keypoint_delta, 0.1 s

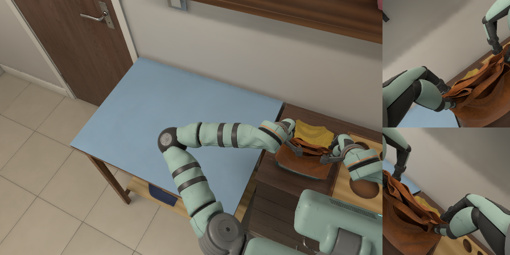R 352 882 468, -15 97 19, 36 -12 92, 2, tips 15 26 106, 20 40 105, 4 41 105. L 234 882 520, 24 97 2, -42 13 -90, 3, tips 9 -26 105, 18 -40 105, 5 -43 107. Base. Camera 1125, -8 83 55, 100 10 0

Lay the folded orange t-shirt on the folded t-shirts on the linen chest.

R502507504499500499496502491t500523492i496487493m500495497 L500509503501499500498500492t506476492i497512494m499509494 B500500500
